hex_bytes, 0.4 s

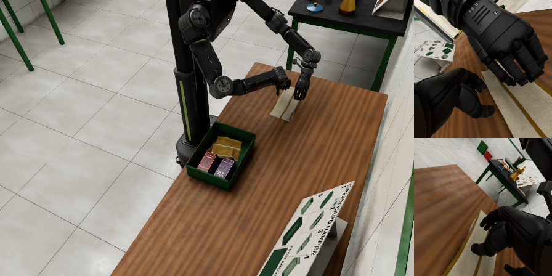R 302 1205 1361, 0 100 0, 46 0 89, 40, tips 12 13 104, 17 66 105, 3 65 106, -11 65 102, -23 67 92. L 391 1206 1324, 0 100 0, 47 0 88, 39, tips 13 -13 104, 18 -65 105, 3 -65 106, -11 -66 102, -23 -67 92. Base. Camera 2075, -5 75 66, 100 7 0

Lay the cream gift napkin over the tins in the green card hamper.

7C58298F780B76E7FF83A8008008008008008008008008008008008008008008008357F98F680E78380182B800800800800800800800800800800800800800800800800800800
